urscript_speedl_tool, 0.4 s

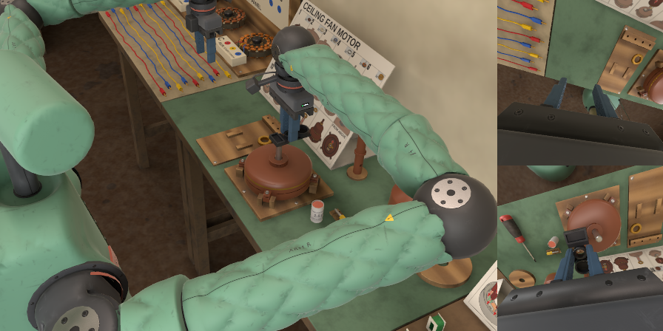R 86 773 1025, 0 100 0, -44 0 90, 24. L -117 765 1361, 0 100 -1, 52 0 -85, 50. Camera 963, 0 65 76, 100 1 0

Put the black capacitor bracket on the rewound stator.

speedl(in_tool([0.003, 0.047, 0.002, 0.00, 0.00, 0.00]), a=5) # right
rq_move(255) # right
speedl(in_tool([0.000, 0.001, 0.000, 0.00, 0.00, 0.00]), a=5) # left
rq_move(139) # left
